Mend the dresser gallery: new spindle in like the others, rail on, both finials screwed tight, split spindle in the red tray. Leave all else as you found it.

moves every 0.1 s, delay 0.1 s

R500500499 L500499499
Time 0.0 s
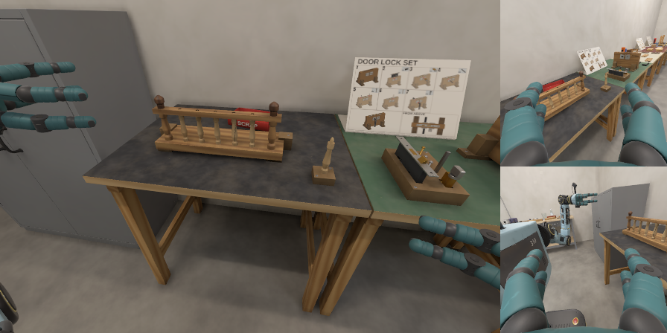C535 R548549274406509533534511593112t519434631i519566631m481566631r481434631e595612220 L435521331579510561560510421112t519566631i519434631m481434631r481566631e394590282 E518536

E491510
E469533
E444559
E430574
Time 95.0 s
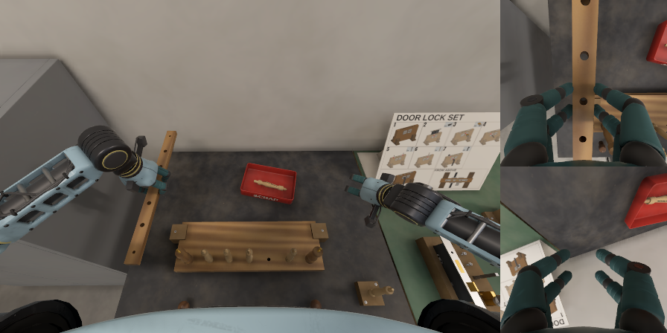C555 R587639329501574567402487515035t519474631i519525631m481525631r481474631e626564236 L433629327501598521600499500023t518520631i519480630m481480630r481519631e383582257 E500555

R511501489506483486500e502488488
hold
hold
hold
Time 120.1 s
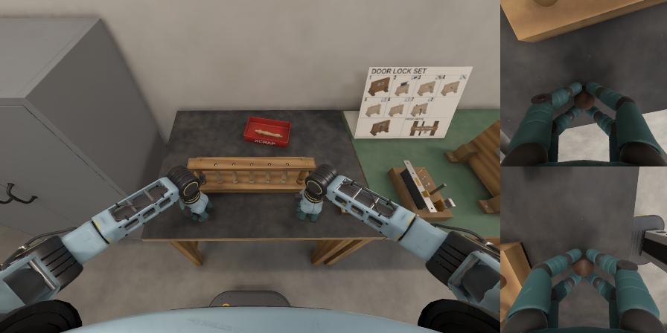C555 R548674324500600500491500400005t519490631i519511631m481508630r481492631e595599267 L456674324500600500596500474004t519510630i519491631m481491631r481510631e407601267 E500555

R500492500m500497499 L500492499r500495498
R500483500500499500500 L500482499500499500500
R500466500500495500500 L500466499500492500500
R500451499500490500500 L500451499500485500500e490491503
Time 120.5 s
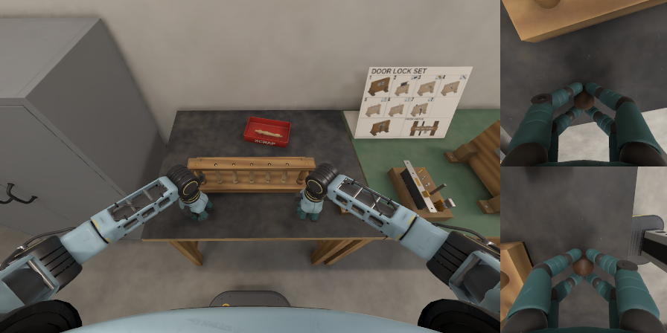C555 R548671324500600500491500400005t519490631i519511631m481508630r481492630e597598267 L456671324500600500597500474003t519510631i519491631m481491631r481510631e406600267 E500555

R500438499500487500500e515485505 L500439500500478500500
R500431499500484500500 L500434499500475500500
R500428499500483500500 L500431499499474501500
R500428500500483500500 L499431499499474501500
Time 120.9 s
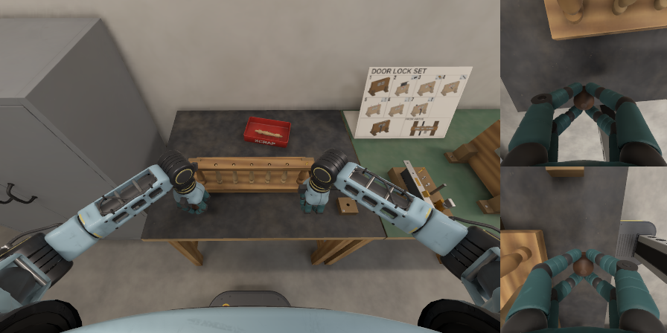C555 R548649325500600501507501400005t519490631i519511631m481508630r481492630e602592269 L456650324501600501600499499003t519510631i519491631m481491631r481510631e403598268 E500555

R500432504499483500500 L499433503499473501500
R500440512499483500500e502477522 L500438509499473500500
R500454526499484500500e494477529 L500451523499474500500
R499469541499485500500e486480533 L499465539500475500500
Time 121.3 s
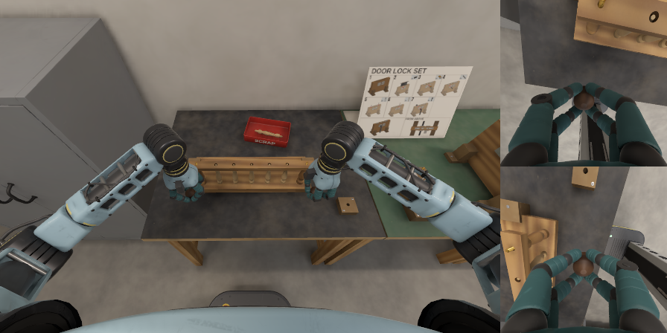C555 R548630328500600501525501403005t519490631i519511631m481508630r481492630e603586275 L456631327500600500596500528003t519510631i519491631m481491631r481510631e405596273 E500555

R499482555499486500500e478480538 L499480555500476500500
R499492563500487500500e473479539 L499490564500477500500
R499499560501488500500 L499499562500480501500
R500505551502490500500 L499505553501483501500
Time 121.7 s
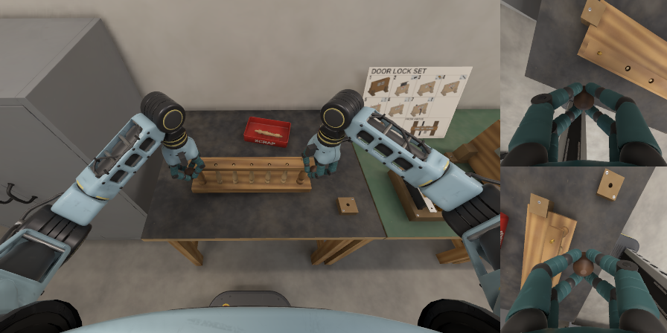C555 R548627345499600499539499408005t519490631i519511631m481508630r481492630e596580286 L456626345500600499586500551003t519510631i519491631m481491631r481510631e414592284 E500555

R500507533 L499508534501489501500
R500508517 L499508518
R500506506 L499506506
R500504501 L499504501502499500500
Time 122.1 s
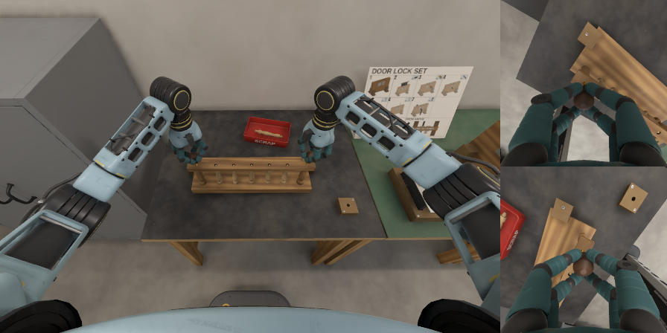C555 R548629354499600500544500410005t519490631i519511631m481508630r481492630e591578290 L456629353500600499581501559003t519510631i519491631m481491631r481510631e419590288 E500555

hold
R500501499i501494497m501498499r501503499
hold
L500500499
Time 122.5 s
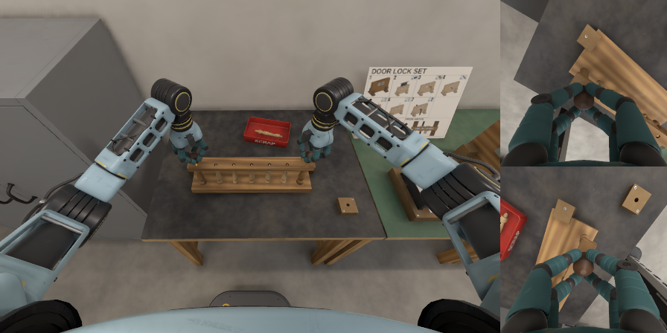C555 R548630354499600500544501410005t519490631i519511630m481508630r481492630e591578290 L456630354500600500581500559003t519510631i519491631m481491631r481510631e419591288 E500555

hold
hold
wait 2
R499501498 L500502498
R499503498 L500504498
